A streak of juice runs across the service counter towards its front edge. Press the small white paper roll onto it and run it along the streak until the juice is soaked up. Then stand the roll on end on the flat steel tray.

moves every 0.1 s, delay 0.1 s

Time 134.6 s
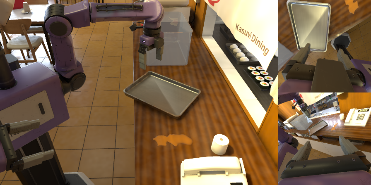C538 R436618348573532561556525421094e318626299 L512623455500600500431500427094e430570439

hold
L503500498
L513503492502500499500
L531508478504501497500e521504495
L553515460505501494500e536508492
L572525438505502492500e550514489
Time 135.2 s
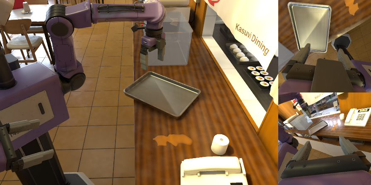C538 R436618348573532561556525421094e318626299 L515623453501600502431502427094e432570438

L586537418501502489500e562523486
L592548402497502487500e569532485
L590555393490500486500e571540487
L582555393484497486500e568545490
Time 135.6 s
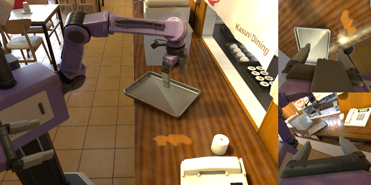C538 R436618348573532561556525421094e318626299 L540633431510599505430511429094e450576434

L572551402480494487500e560547494
L560542417478492488500e550545497
L548531437480492490500e538538500
L534520458483493493500
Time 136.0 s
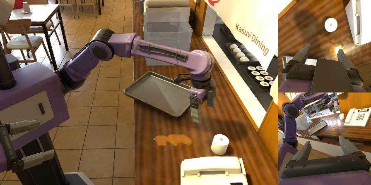C538 R437618348573532561556525421094e318626299 L563649400523597490435508425094e471591431

L520510476
L510504489
hold
hold
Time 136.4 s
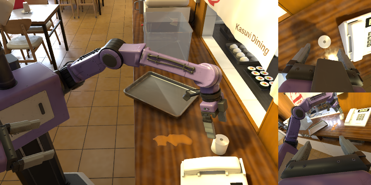C538 R437618348573532561556525421094e318626299 L572654390529593478440500420094e477598431

hold
hold
L503510499500499500490
L506520497
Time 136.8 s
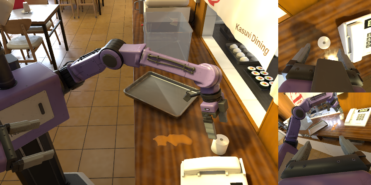C538 R436618348573532561556525421094e318626299 L572654389530593477440500420094e477598431

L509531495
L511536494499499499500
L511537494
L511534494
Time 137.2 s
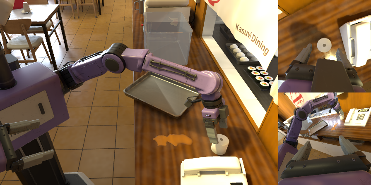C538 R436618348573532561556525421094e318626299 L575662388530593478441500420084e480603430

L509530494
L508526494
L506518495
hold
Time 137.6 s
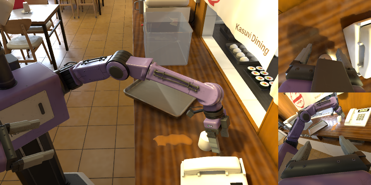C538 R436618348573532561556525421094e318626299 L578672386531592477441500419084e483609428

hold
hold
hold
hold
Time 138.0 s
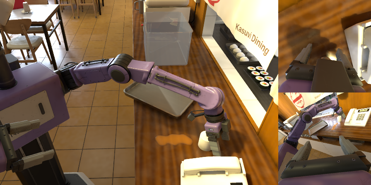C538 R436618348573532561556525421094e318626299 L579675385531592477441500419084e484612428

L500492500
L500483500
L500471500
L498465501
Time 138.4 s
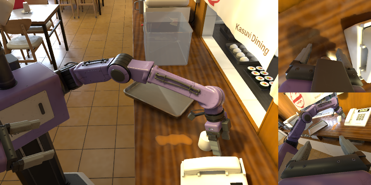C538 R437618348573532561556525421094e318626299 L579673385531592477441500419084e484611428

L491466503
L482473507
L472483511
L465494514
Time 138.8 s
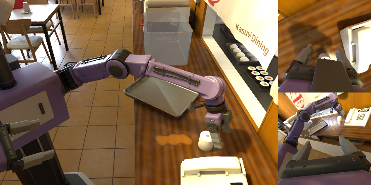C538 R437618348573532561556525421094e318626299 L577663386531592477441500419084e482606429

L470507512
L480519508
L491528504
L497532502
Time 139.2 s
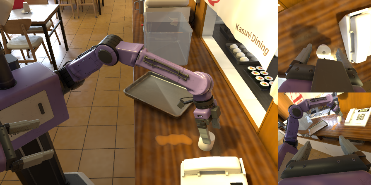C538 R436618348573531561556525421094e318626299 L567664390532592477441500419084e474594431

L499530500
L499525500
L499516500
hold
